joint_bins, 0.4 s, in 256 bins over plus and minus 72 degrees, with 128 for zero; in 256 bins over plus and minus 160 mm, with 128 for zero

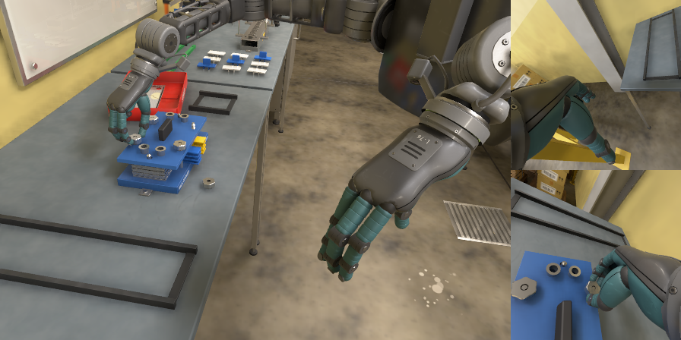R joints 87 70 -94 97 82 -47 11, 594 -359 90, -1 1 -100, 94 33 -1, 22, tips 16 29 124, 24 66 125, 7 65 125, -10 42 56. L joints 60 57 -40 126 58 -98 52, 496 235 229, 0 0 -100, -100 0 0, 96, tips 15 12 123, 21 -106 124, 4 -106 125, -12 -107 122. Torso joints 262. Base. Camera 792 433 533, -46 -69 -56, -85 53 5

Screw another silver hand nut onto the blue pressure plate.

127 121 129 138 84 96 217 19 128 129 128 128 128 128 128 128 128 128 128 128 128 128 128 128 128 128 128 255 128 128 128 128 128 128 128 128 128 128 128 128 128 128 128 128
